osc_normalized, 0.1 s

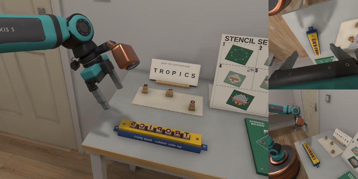R 477 146 149, 40 -26 -88, 55 84 0, 110. Camera 369 -419 542, 25 80 -54, 96 -29 2

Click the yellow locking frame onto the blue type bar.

[0.000, 0.000, 0.000, 0.000, 0.000, 0.000, -1.00]
